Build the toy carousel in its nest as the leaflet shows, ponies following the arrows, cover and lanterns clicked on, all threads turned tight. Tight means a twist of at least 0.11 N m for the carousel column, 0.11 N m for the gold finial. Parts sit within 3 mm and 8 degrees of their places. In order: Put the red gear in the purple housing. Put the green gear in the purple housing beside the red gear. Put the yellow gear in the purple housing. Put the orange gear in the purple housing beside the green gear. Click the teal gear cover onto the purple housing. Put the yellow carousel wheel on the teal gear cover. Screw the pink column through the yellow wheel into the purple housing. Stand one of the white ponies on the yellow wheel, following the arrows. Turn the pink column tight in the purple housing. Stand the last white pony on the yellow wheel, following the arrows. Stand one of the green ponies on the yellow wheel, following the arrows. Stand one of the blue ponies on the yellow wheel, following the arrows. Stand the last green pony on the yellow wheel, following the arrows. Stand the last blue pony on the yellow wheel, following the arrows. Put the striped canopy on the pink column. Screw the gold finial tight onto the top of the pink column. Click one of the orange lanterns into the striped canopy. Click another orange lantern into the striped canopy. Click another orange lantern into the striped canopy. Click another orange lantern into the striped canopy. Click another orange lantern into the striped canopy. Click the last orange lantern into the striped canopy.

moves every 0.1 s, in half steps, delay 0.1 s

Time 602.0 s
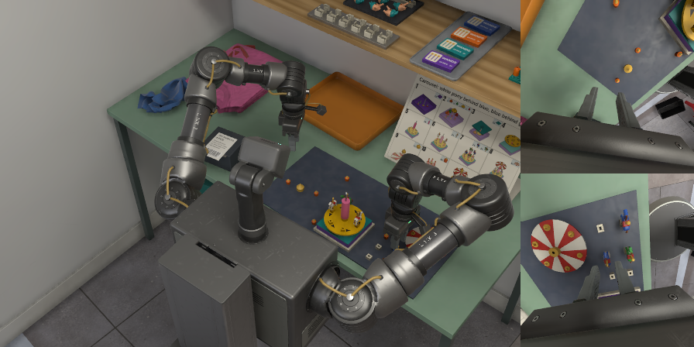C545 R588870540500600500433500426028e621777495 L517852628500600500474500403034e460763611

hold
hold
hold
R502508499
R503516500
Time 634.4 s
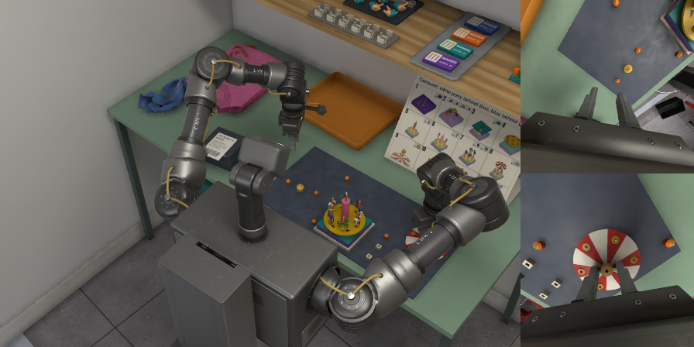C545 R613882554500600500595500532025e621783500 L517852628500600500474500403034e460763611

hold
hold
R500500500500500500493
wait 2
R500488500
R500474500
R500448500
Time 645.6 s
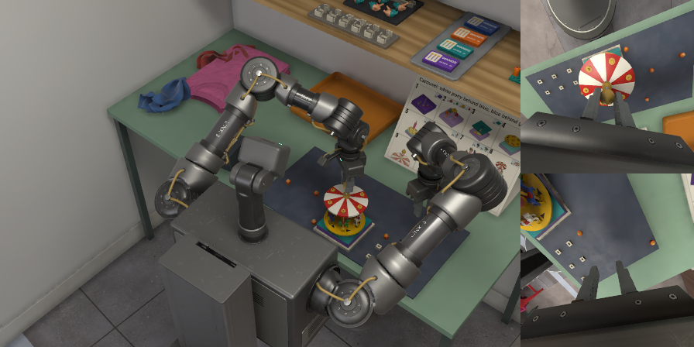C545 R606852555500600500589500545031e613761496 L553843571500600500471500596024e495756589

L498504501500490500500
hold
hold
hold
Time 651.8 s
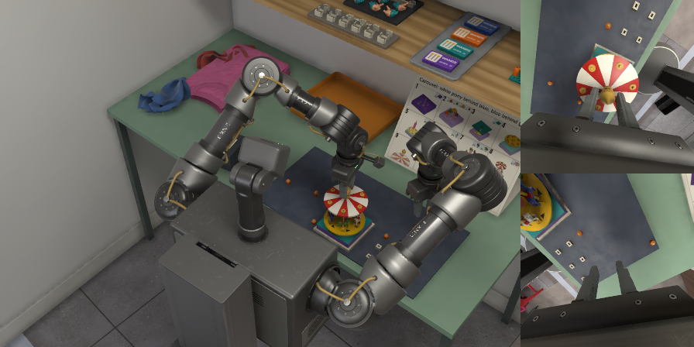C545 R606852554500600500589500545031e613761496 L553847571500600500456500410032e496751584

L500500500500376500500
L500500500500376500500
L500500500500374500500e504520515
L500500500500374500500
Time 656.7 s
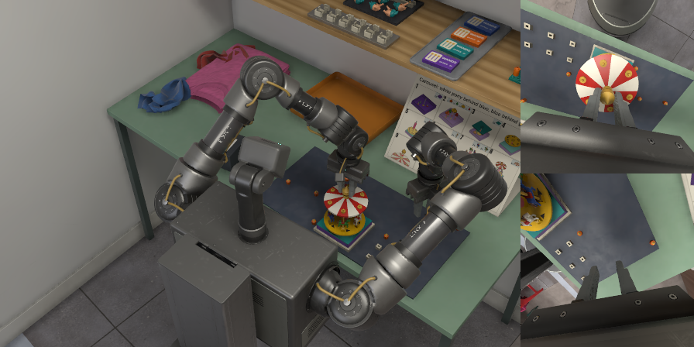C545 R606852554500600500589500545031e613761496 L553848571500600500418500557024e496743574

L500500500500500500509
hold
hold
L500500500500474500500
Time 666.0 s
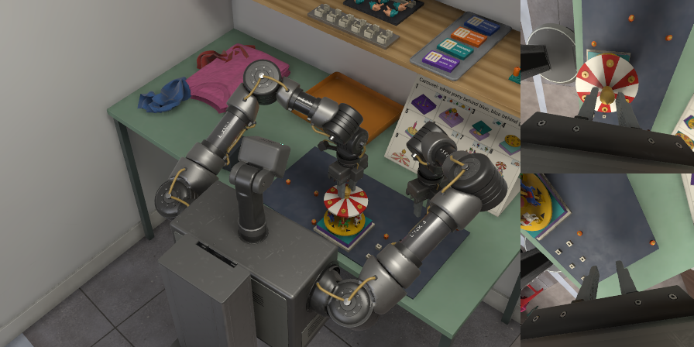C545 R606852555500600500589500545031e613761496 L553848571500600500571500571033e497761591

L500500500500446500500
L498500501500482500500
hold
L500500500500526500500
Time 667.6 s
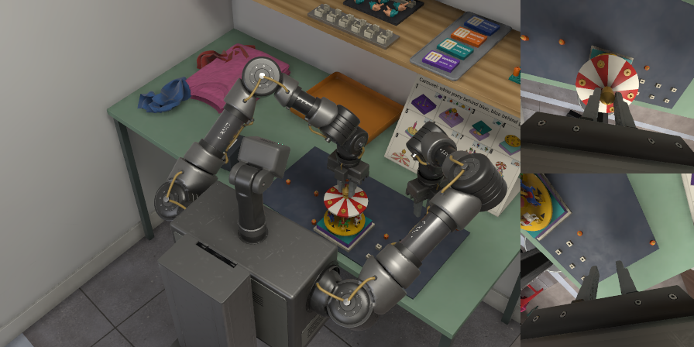C545 R605852555500600500589500545031e613761496 L553848571500600500577500436024e496750583

L500500500500626500500e502478473
L500500500500622500500
L500500500500622500500e500488484
L500500500500624500500
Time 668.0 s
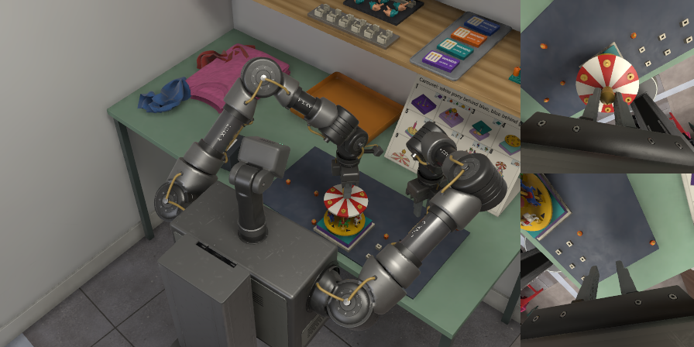C545 R606852555500600500589500545031e613761496 L553848571500600500493500400024e496746578

L500500500500624500500e498500501
L500500500500624500500
L500500500500624500500e499504506
L500500500500626500500
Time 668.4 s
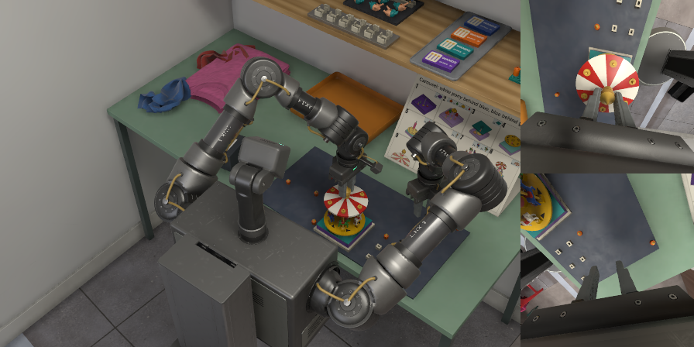C545 R606852554500600500589500545031e613761496 L553848571500600500422500437024e496745577

L500500500500624500500e500502503
L499500498500624500500
L499500498500624500500
L499500498500598500500
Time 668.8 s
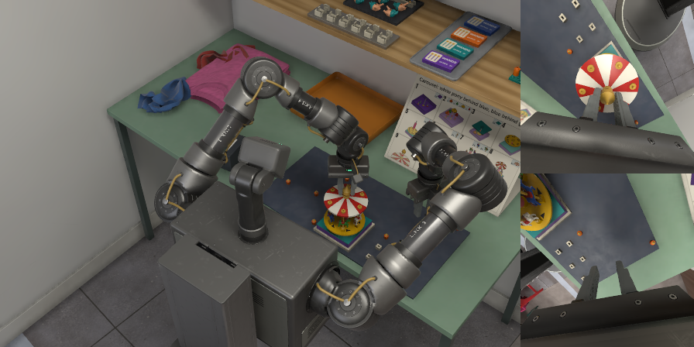C545 R606852554500600500589500545031e613761496 L553848571500600500401500516024e496745576

L499500498500554500500
L500500500500518500500
hold
hold
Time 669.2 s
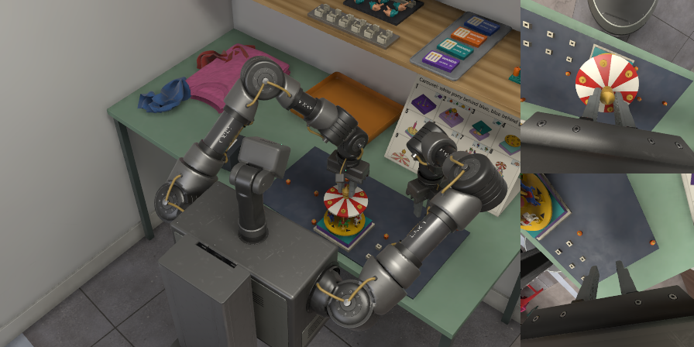C545 R606852554500600500589500545031e613761496 L553848571500600500418500557024e497743574

L499500498500500500510
L499500498500500500508
hold
hold
L500498500500492500500
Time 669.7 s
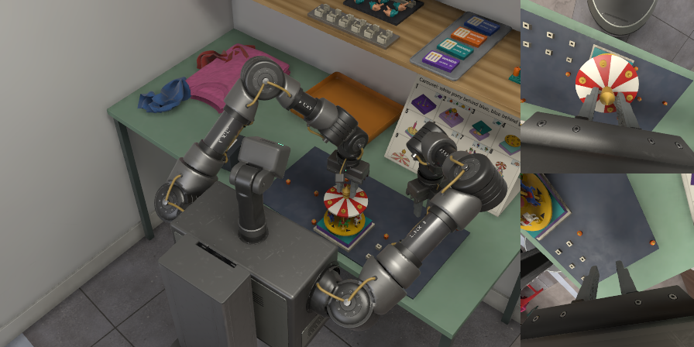C545 R606852554500600500589500545031e613761496 L553848571500600500418500557032e497743574

L500498500500454500500
L500500500500410500500
L501500502500384500500
L501500502500378500500
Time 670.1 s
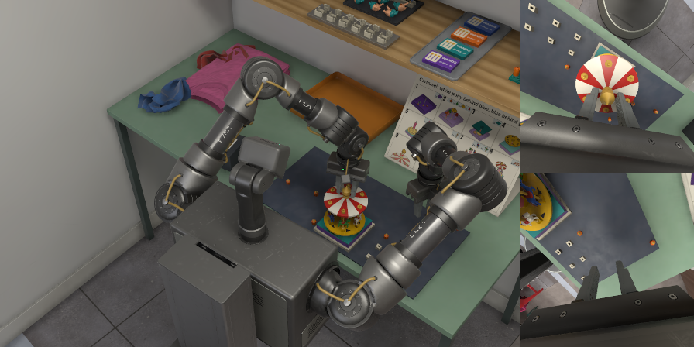C545 R606852554500600500589500545031e613761496 L553848571500600500405500532032e496745576

L500500500500378500500
L499500498500376500500
L500500500500376500500e499518521
L500500500500376500500
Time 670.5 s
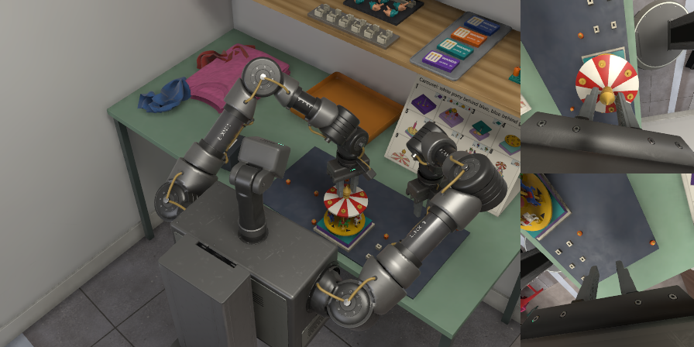C545 R606852554500600500589500545031e613761496 L553848571500600500412500452032e496749581

L500500500502376499500
L499500498500376500500
L500500500500376500500
L500500500500376500500
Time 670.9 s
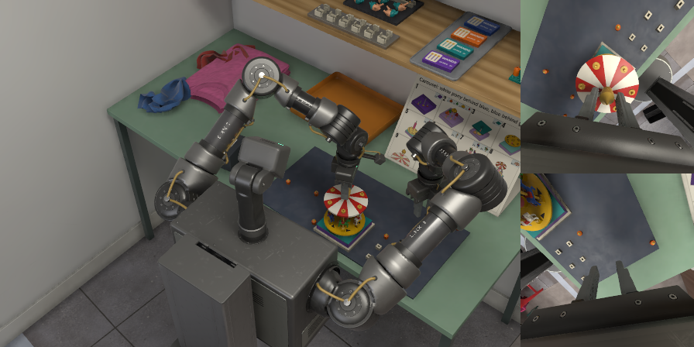C545 R606852554500600500589500545031e613761496 L553848571500600500476500403032e496753586

L500500500500376500500e503518513
L500500500500376500500
L500500500500376500500
L499500498500376500500
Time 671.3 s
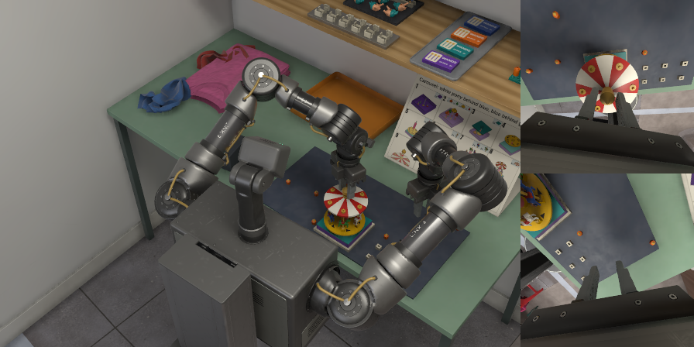C545 R606852554500600500589500545031e613761496 L553848571500600500556500417032e496757589

L500500500500376500500
L500500500500376500500e503504500
L500500500498378501500
L499500498498378501500e501494494
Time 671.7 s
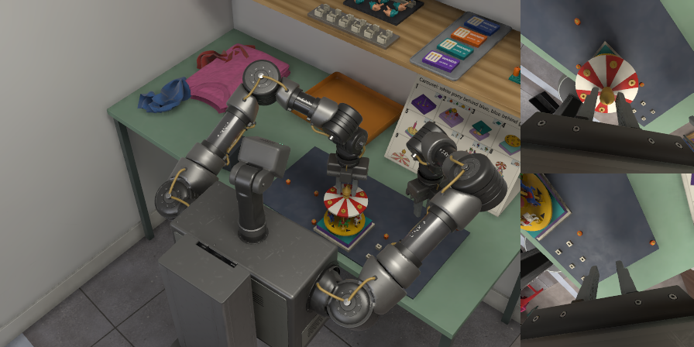C545 R606852555500600500589500545031e613761496 L553848571501600500599499486032e496761592

L499500498500376500500e500498497
L500500500501376502500
L500498500500376500500e502500499
L500500500500384500468
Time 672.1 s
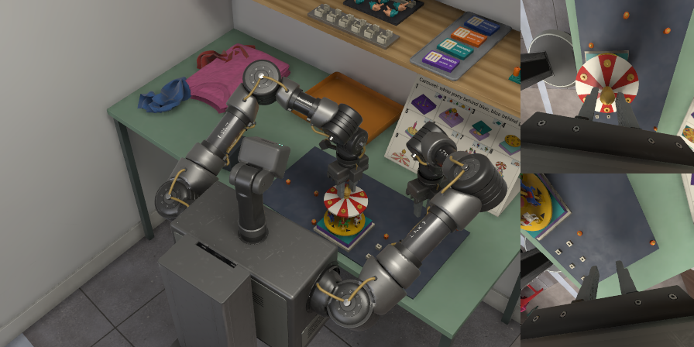C545 R606852554500600500589500545031e613761496 L553848571500600500577500564032e497761591

L497500500500424500500e500498500
L499500498500466500500
hold
L500500500500508500500
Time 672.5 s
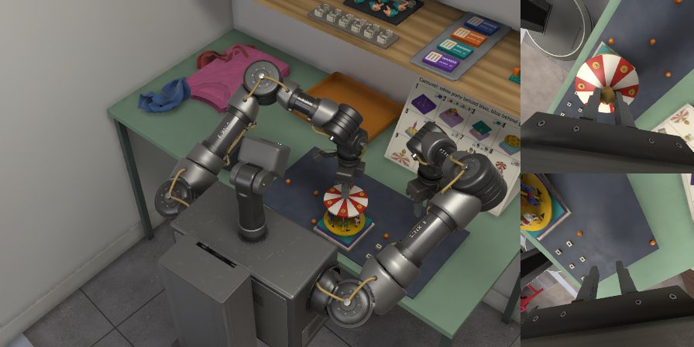C545 R606852555500600500589500545031e613761496 L553848571500600500532500595024e497761592

L500500500500548500500
L500500500500590500500
L499500498500618500500e496476485
L500500500500622500500
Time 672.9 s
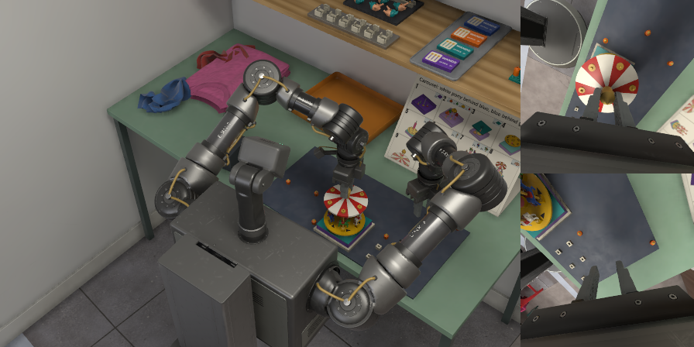C545 R606852554500600500589500545031e613761496 L553848571500600500557500582024e497760591

L500500500500622500500
L500500500500624500500
L500500500500626500500e497474480
L500500500500624500500
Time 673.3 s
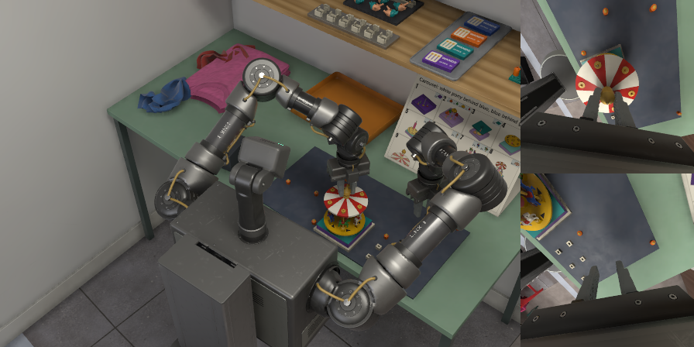C545 R606852554500600500589500545031e613761496 L553848571500600500599500513024e496756588

L500500500500622500500
L500500500500624500500
L500500500500624500500e498476478
L500500500500624500500
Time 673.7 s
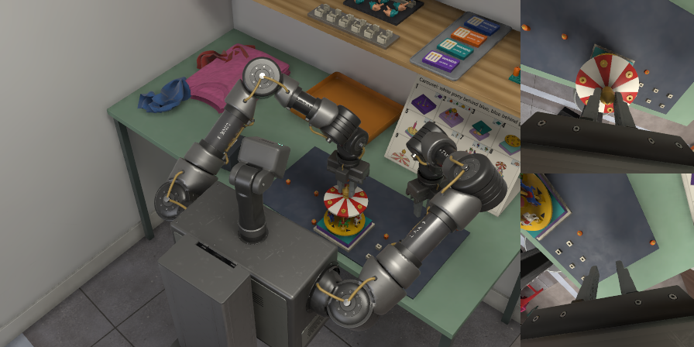C545 R606852554500600500589500545031e613761496 L553848571500600500577500436024e496751584

L500500500500624500500
L500500500500624500500e500478474
L500500500500624500500
L500500500500626500500e500488484
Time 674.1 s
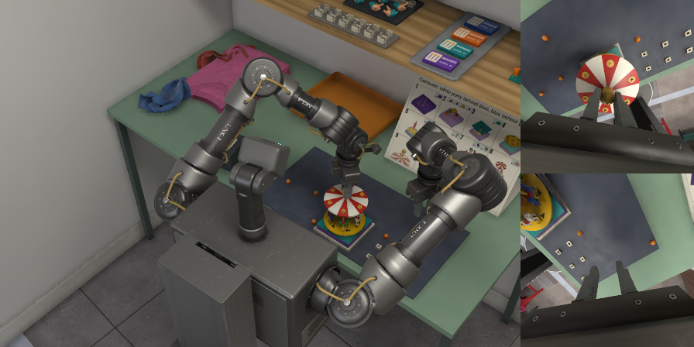C545 R606852554500600500589500545031e613761496 L553848571500600500505500400024e496747579

L500500500500624500500
L500500500500624500500e500500500
L502500499500624500500e500500500
L502500499500624500500e499504506
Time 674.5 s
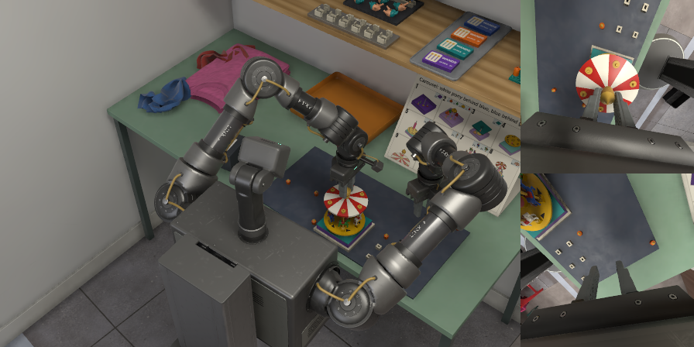C545 R606852555500600500589500545031e613761496 L553848571500600500429500430024e496745577

L500500500500624500500
L499500498500624500500e500500500
L499500498500624500500
L500500500500618500500
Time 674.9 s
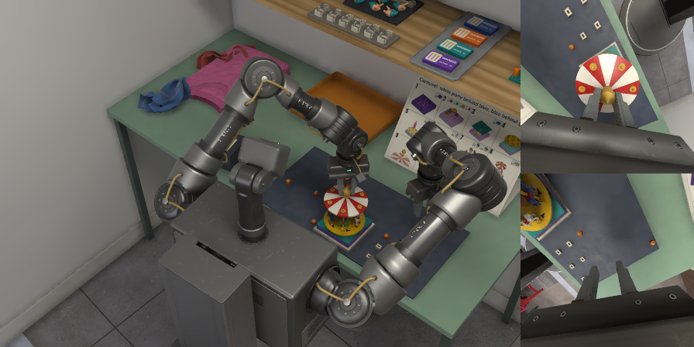C545 R606852554500600500589500545031e613761496 L553848571500600500400500505024e496745577

L500498500500582500500
hold
hold
hold
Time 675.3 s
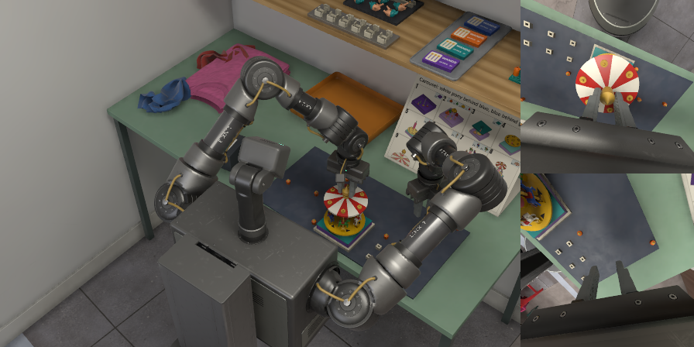C545 R606852554500600500589500545031e613761496 L553848571500600500418500557024e496744575

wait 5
L500496500500502500510
hold
hold
hold
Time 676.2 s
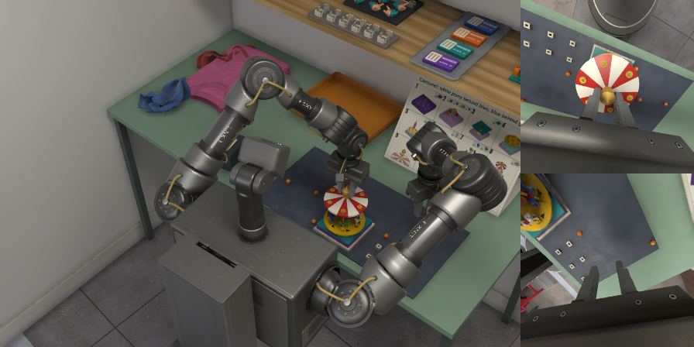C545 R606852555500600500589500545031e613761496 L553848571500600500418500557032e496744575

hold
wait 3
L497502500
hold
hold
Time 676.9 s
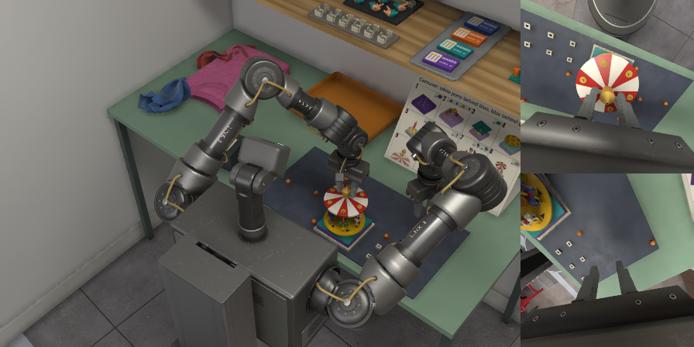C545 R606852554500600500589500545031e613761496 L553848571500600500418500557034e496744574

L500500500
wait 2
L500490500
L500476500
L500454500
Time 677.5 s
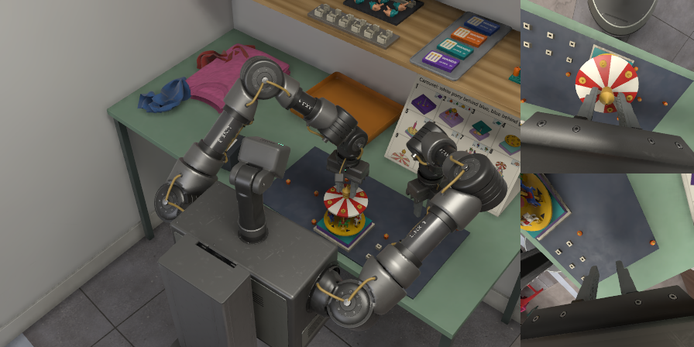C545 R606852554500600500589500545031e613761496 L553848571500600500418500557034e496743575

L497440500
L488446501
L482464504500498500500
L479486506500488500500
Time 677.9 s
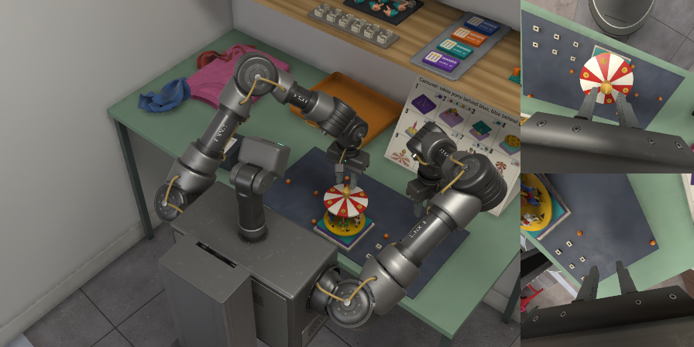C545 R606852554500600500589500545031e613761496 L552838571500600500418500557034e492738572

L481498508502474499500
L483504508504448499500
L485506507507424499496
L484508505507402499500
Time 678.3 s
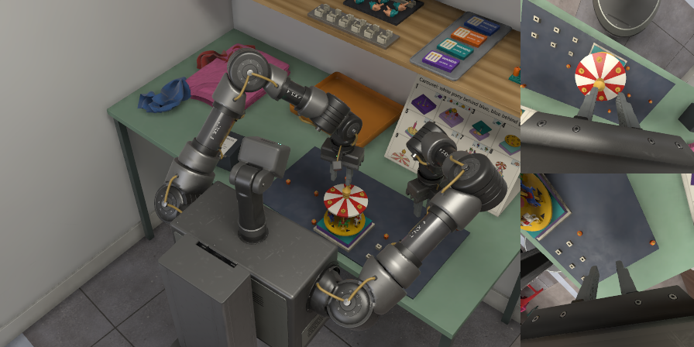C545 R606852555500600500589500545031e613761496 L548836573501600501409500542034e488737574

L482508506510390500500
L481508508511382501500
L481508508511380504500e512512503
L480508503509378505500e517516505
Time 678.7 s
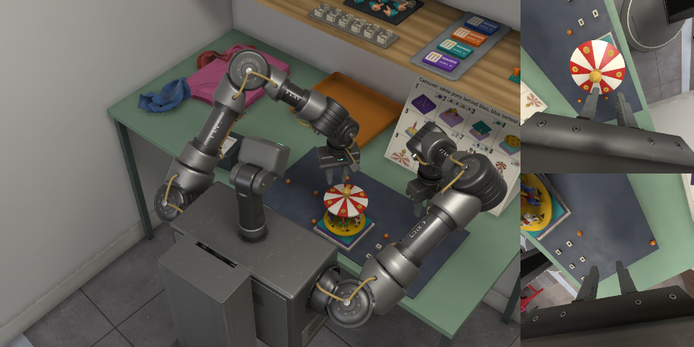C545 R606852555500600500589500545031e613761496 L545838574498600507403500474030e489739577

L481508502508380507500e516520510
L480506500506380508500e515524519
L480508503505380509500e510528525
L478508502503380510500
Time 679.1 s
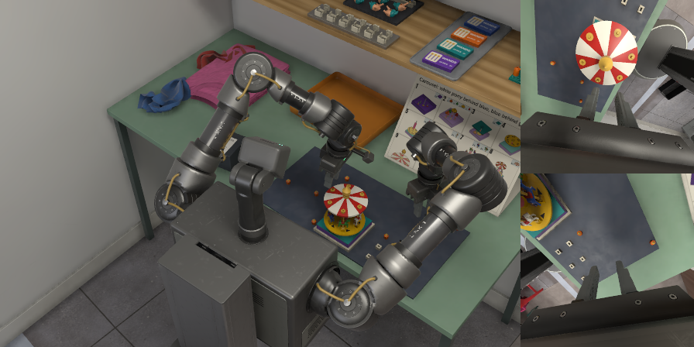C545 R606852554500600500589500545031e613761496 L541839575487599506453500412030e492743579

L482508499500380510500
L483506498497380510500
L483506498496380511500
L483508498495382509500
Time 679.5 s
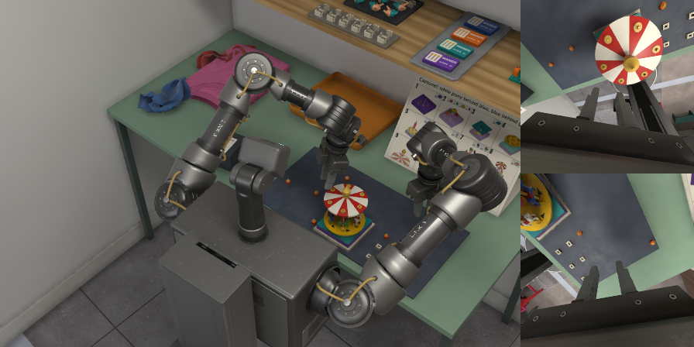C545 R606852554500600500589500545031e613761496 L538841574481598493532499405030e491750587

L488508497493380508500e448550574
L489506499492380506500e434552575
L492506499491380505500e424556575
L492506499488380501500
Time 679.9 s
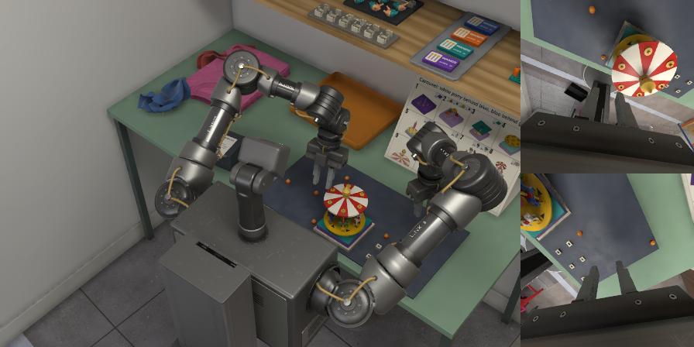C545 R606852555500600500589500545031e613761496 L535842574489596476590500457030e481760601

L493506501489380499500
L492508506489386499500e414548550
L492508506490396497500
L492508506493418498500
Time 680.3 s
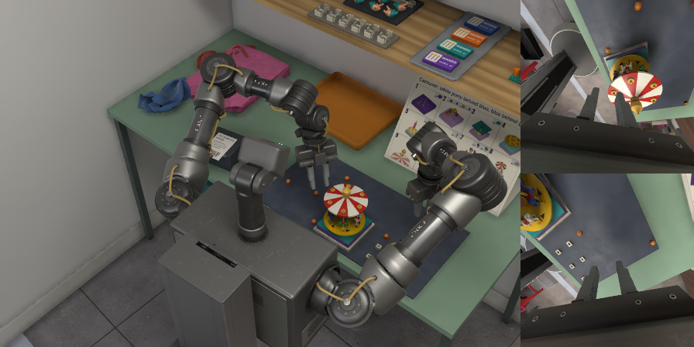C545 R606852555500600500589500545031e613761496 L533844575512594469594499534030e465771614

L492510503496442498500
L491520505497468500500
L488536504499488498500
L488562504
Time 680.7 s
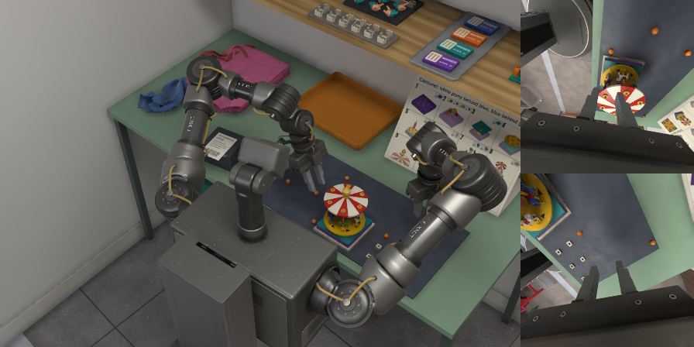C545 R606852554500600500589500545031e613761496 L532846576526593474571500570030e457776618

L494584502
L497602500
L500604500e516566510
L500592500e512558509
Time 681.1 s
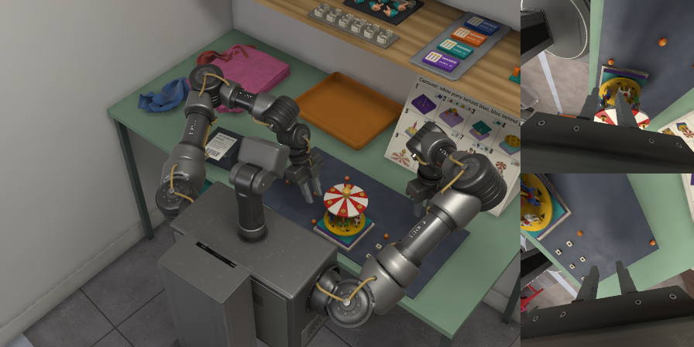C545 R605852555500600500589500545031e613761496 L530861576527593474571500571030e457786620

L500574500e508546507
L499552498
L500532500
L500514500
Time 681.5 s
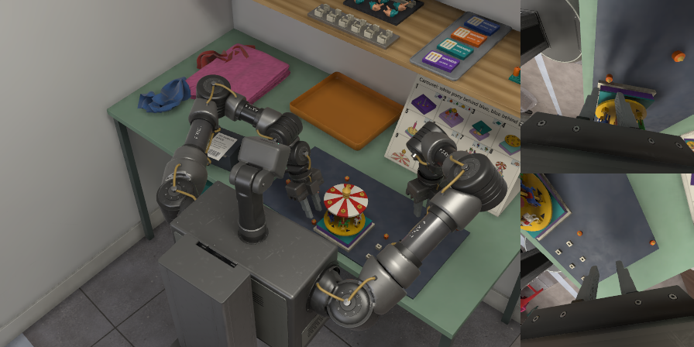C545 R606852555500600500589500545031e613761496 L530876576526593473571500571030e459796622

hold
hold
hold
hold
hold
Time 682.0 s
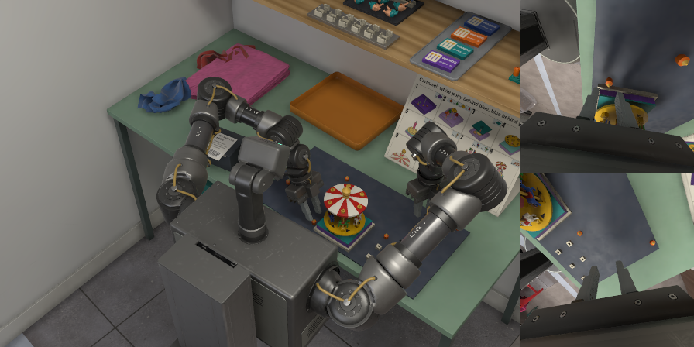C545 R606852554500600500589500545031e613761496 L530878576527593474571500571030e459797622

L500508500
L498518501
L498530501
L498536501
L500534500
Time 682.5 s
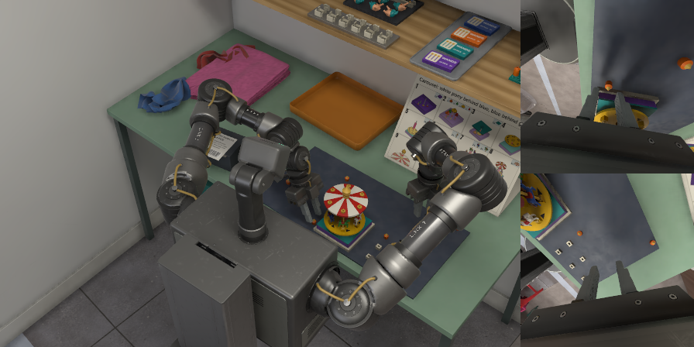C545 R606852554500600500589500545031e613761496 L530881576527593474571500571030e459799622

L500522500
L500510500
hold
hold
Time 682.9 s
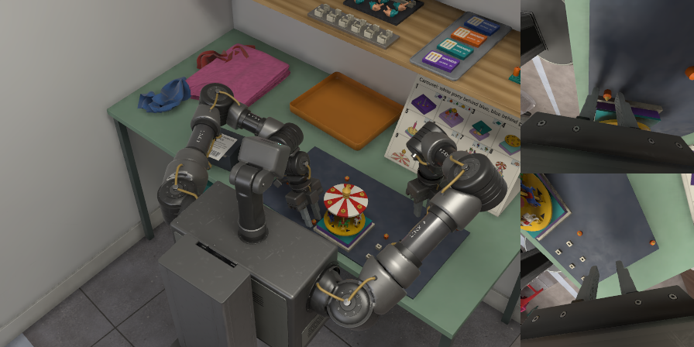C545 R606852555500600500589500545031e613761496 L530886576527593474571500571030e460803622

L500500500500500500470
hold
hold
hold
hold
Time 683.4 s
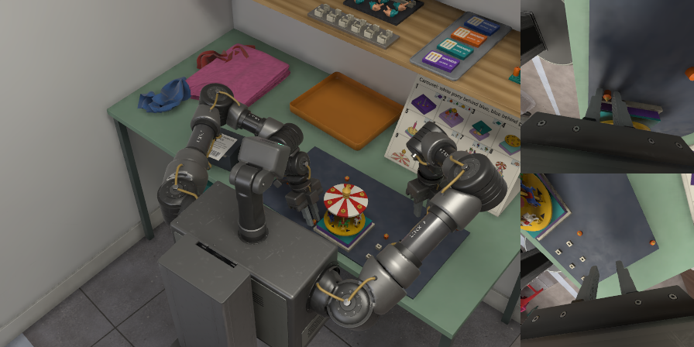C545 R606852554500600500589500545031e613761496 L530886576527593474571500571013e460803622

hold
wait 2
L500490500
L500478500
L500456500
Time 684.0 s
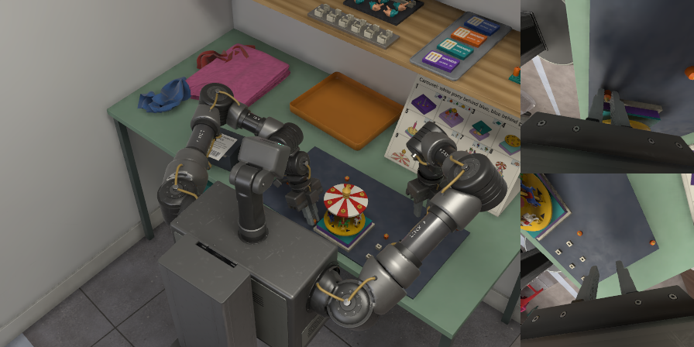C545 R606852555500600500589500545031e613761496 L530885576527593474571500571013e460803622

L499438498
L499412498e491434495
L500396500500498500500e490424490
L502386499500492500500e486418488
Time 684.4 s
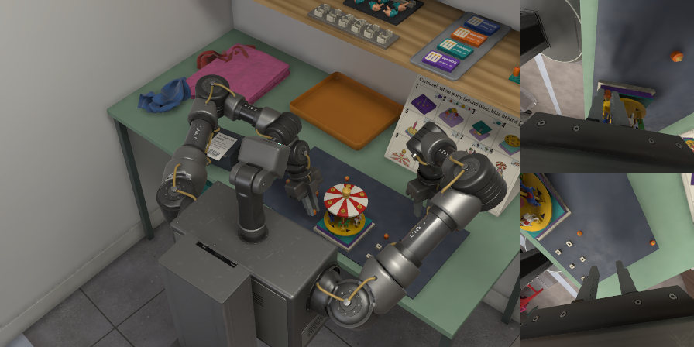C545 R606852555500600500589500545031e613761496 L530871576527593474571499571013e458795622

L503390498498484501500e486426486
L516408488498474501500
L530426477498466501500
L543444464500458500500
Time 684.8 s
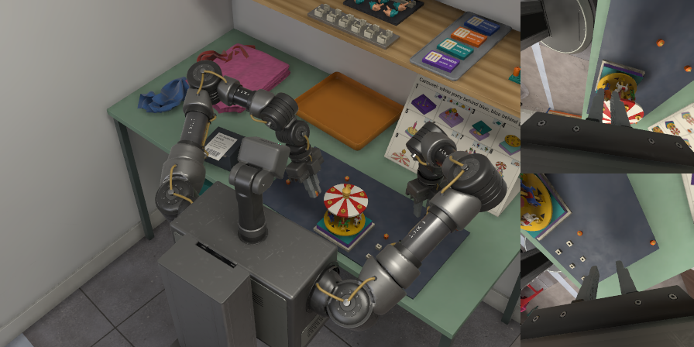C545 R605852554500600500589500545031e613761496 L532852575530593477561500579013e456780619

L546460461500454500500
L538484468500458500500
L528502478500464500500
L514516489500474500500
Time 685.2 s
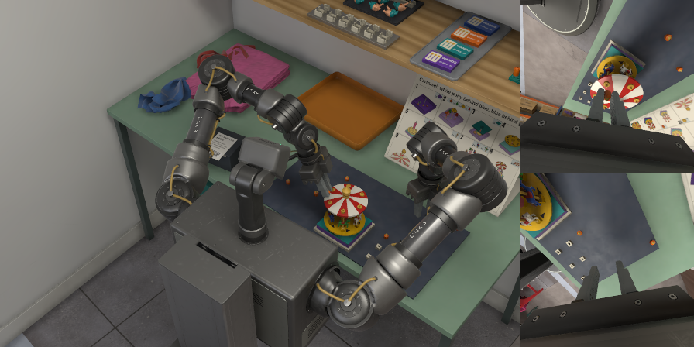C545 R606852554500600500589500545031e613761496 L540845568535593487536500593013e466773614

L505518496500482500500
L500512500
hold
hold
